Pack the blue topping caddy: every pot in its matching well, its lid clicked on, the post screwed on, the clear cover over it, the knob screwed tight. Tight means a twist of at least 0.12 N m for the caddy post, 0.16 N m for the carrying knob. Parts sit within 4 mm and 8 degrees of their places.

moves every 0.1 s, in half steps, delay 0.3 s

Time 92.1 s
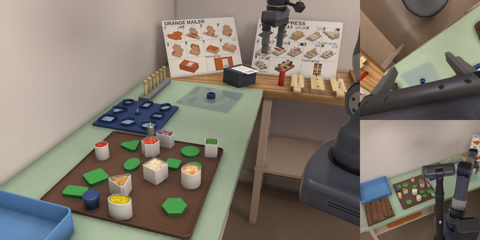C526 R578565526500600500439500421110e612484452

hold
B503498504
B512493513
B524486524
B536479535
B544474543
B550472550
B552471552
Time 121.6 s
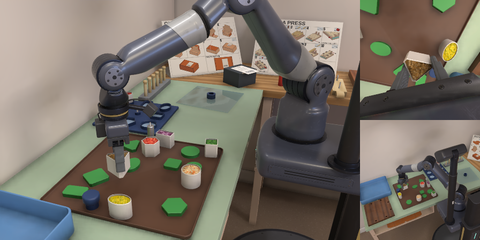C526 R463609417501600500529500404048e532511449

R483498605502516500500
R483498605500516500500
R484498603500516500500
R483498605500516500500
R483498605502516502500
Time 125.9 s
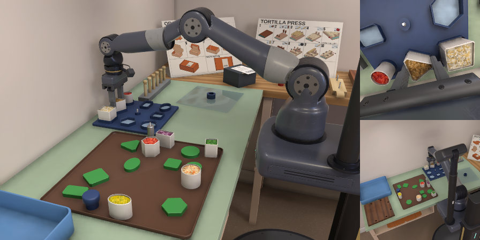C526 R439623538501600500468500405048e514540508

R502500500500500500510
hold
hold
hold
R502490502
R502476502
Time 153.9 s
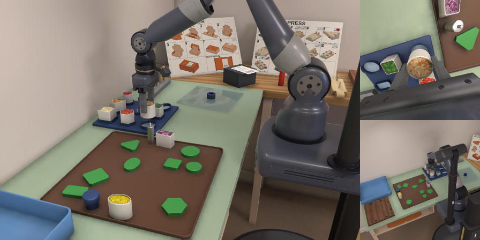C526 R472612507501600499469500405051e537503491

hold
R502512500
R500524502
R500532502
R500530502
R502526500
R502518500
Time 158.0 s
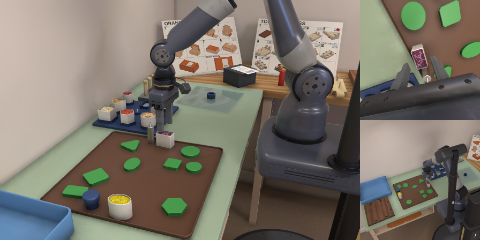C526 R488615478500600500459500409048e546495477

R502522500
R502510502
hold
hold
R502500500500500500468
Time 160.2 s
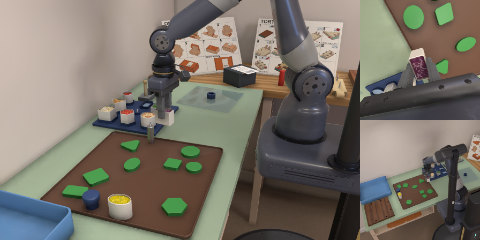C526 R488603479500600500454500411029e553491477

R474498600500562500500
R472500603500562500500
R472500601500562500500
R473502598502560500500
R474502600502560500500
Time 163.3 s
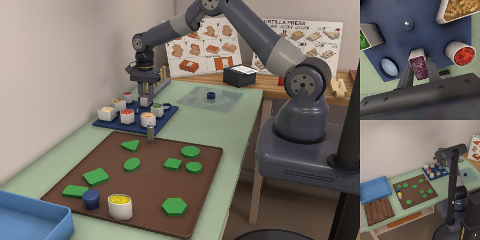C526 R466623553500600500405500532029e529522515

hold
hold
R502488500
R502472500
R501452496500496500500
R502434487500488500500
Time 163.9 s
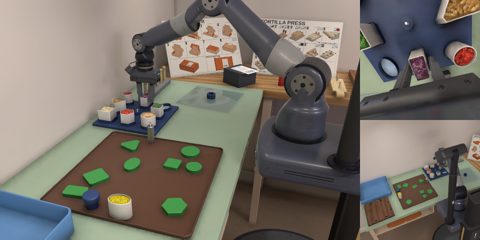C526 R465623553500600500405500532039e529522515

R500434467500480500500
R501448437500474500500
R502466410500468500516
R502484398500466500500
R501496392500466500500
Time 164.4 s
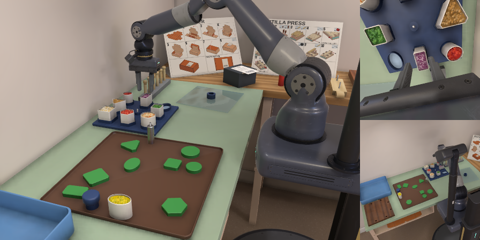C526 R465610549500600500403500524039e532515511

R500500388500466500500
R500498388500466500500
R502498390498466500500
R502498388498466500500
R502498390500466500500
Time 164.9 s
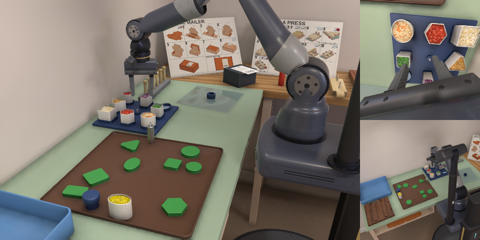C526 R465606522500600500400500492055e535506497

R502500390500466498500
R500498390498466498500
R500498390498466500500
R503498392498466500500
R502498390498464500500
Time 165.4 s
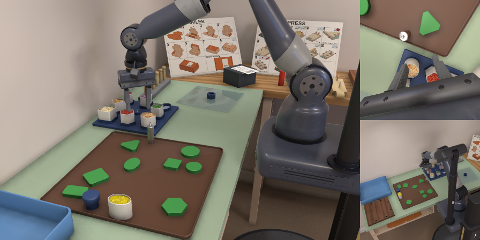C526 R466606494500600500407500463055e537502483

R500498390500466500500
R500500390500466500500
R502500390498464500500
R500498390498466500500
R500498390498466500500
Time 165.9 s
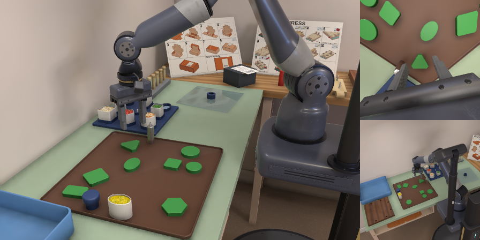C526 R466606461500600500426500433055e537502469

R502498390500466500500
R503498392500466500500
R500498390498466500500
R501500392498470500500
R502508400498478500500
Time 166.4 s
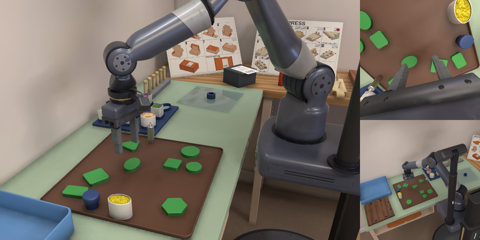C526 R466606430501600500452501412055e535506455

R502522412
R501530439
R500532467
R500524490
hold
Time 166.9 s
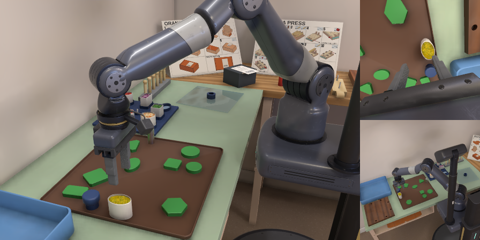C526 R466609402501600500474500404055e532514441

hold
R502498502
hold
R502504502500498500500
R500516502500496500500
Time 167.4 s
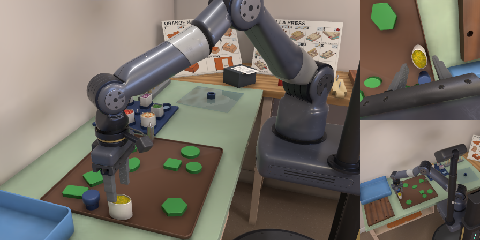C526 R466614397501600499473500404055e530518438

R500530502
R500540502
R502540502500498500500
R502530502
R502516502
hold
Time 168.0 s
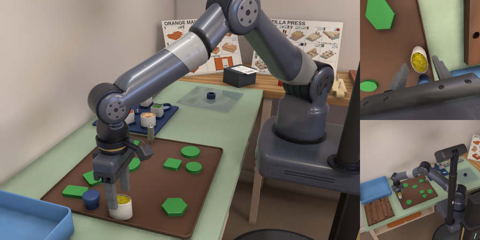C526 R466620397501600500475500403055e529521437

hold
R502498502500500502468
hold
hold
hold
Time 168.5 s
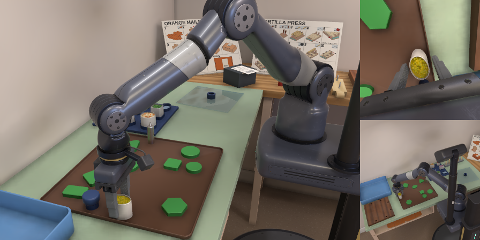C526 R466625397501600500476500403055e528523436

hold
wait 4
R502482502
R502464502500502500500
R501438506500512500500
R502422512500524500500
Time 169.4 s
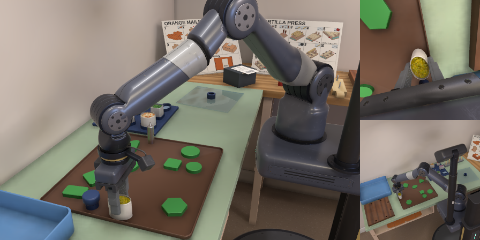C526 R466625397500600500476500403036e528523436

R505414528500528500500
R509420547500530500500
R511444571500530500500
R515470591500530498500
R516488601500532498500
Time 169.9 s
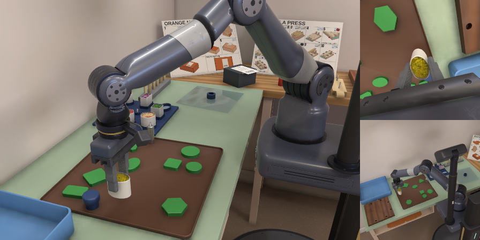C526 R466608400500600500462500408036e533514440

R515496605500532500500
R516498607500532500500
R516498607500534500500
R515498605502534500500
R517498607502532500500
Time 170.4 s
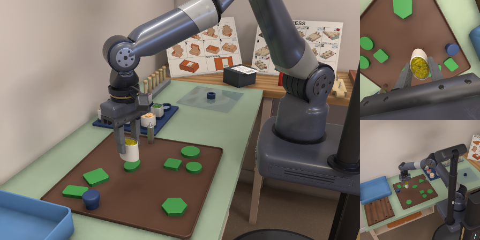C526 R469601424501600499436500423036e539503454

R517498607502532500500
R517498607500532500500
R516498607500532500500
R516498607502532500500
R517498605502532500500
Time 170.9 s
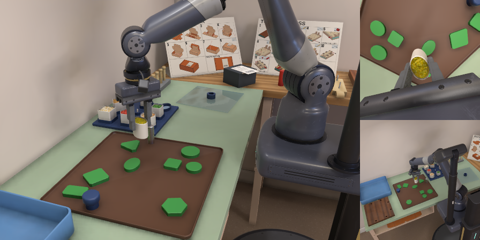C526 R473600453501600499415500447036e544497467

R517498607500534502500
R516498607500534502500
R515498605502532500500
R515498605502532500500
R517498605500532500500
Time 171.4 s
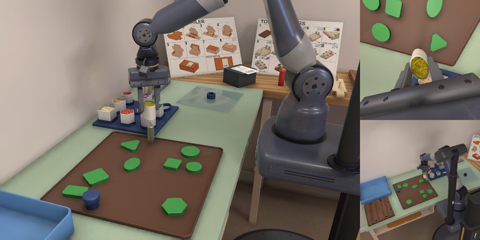C526 R477600482500600499403500476036e547494479

R517498607500532500500
R517500607502532500500
R516500607502534500500
R515500605500532500500
R515506603500524500500
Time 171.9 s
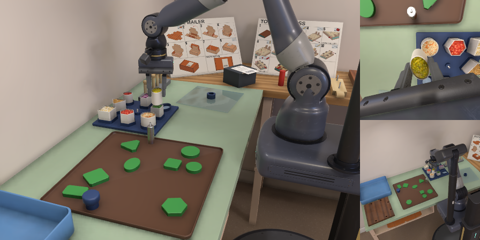C526 R481600511500600499400500506036e548495490

R516514597502514500500
R513532573502506500500
R509548547
R504546522
R501532506
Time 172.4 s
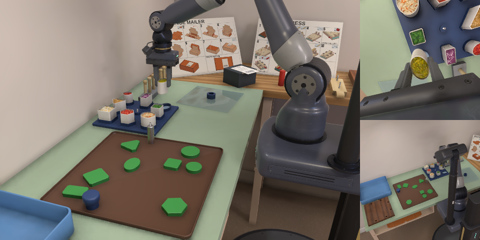C526 R484602537500600499405500530036e547500503

R502516500
hold
hold
hold
R500510500
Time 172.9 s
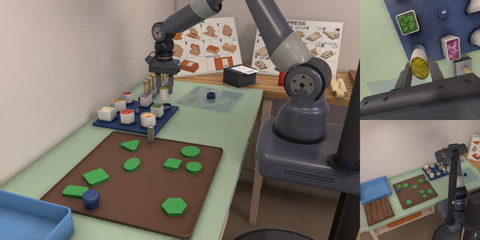C526 R485612546500600499405500531036e543504509

R500524500
R502532500
R502530500
R502524500
R502518500
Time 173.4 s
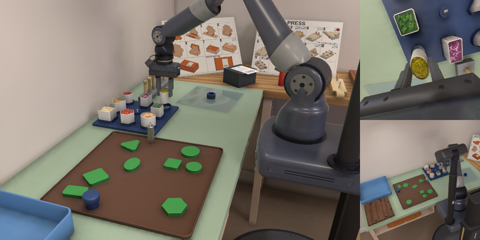C526 R485616546500600499405500531036e542506509

R502514500
R502514500
hold
hold
hold
